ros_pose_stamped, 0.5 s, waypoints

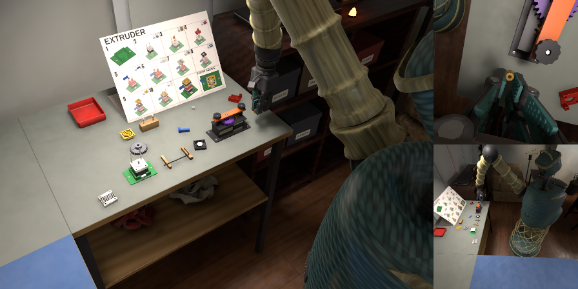R 401 -630 77, 1 -2 -100, 76 -65 2, 11. Base. Camera 293 447 895, 17 -71 -68, -97 -26 2
pose: {position: {x: 0.4010, y: -0.6297, z: 0.0770}, orientation: {x: 0.909, y: 0.418, z: -0.002, w: 0.012}}
gripper: {position: 0.0110}
base: {forward: 0.0000, left: 0.0000, turn_left: 0.000}

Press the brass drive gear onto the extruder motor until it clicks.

pose: {position: {x: 0.4230, y: -0.6039, z: 0.1277}, orientation: {x: 0.822, y: 0.568, z: 0.006, w: 0.048}}
gripper: {position: 0.0000}
base: {forward: 0.0002, left: 0.0000, turn_left: 0.000}
